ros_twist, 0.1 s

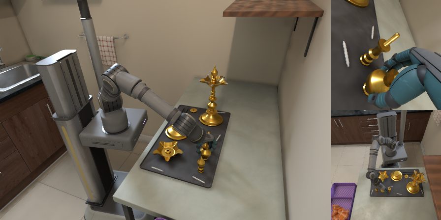R 535 -163 50, 0 0 -100, 77 64 0, 39, tips 13 12 104, 20 64 105, 6 64 105. Base. Camera 543 -799 660, -21 81 -54, 98 21 -6

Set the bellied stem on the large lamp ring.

twist: {linear: {x: -0.069, y: -0.018, z: 0.158}, angular: {x: 0.00, y: 0.00, z: 0.39}}
gripper: {position: 0.024}
thumb: {thumb_x: 0.000, thumb_y: 0.000, thumb_z: 0.000}
index: {index_x: 0.000, index_y: 0.000, index_z: 0.000}
middle: {middle_x: 0.000, middle_y: 0.000, middle_z: 0.000}
cmd_vel: {linear: {x: 0.000, y: 0.000}, angular: {z: 0.00}}
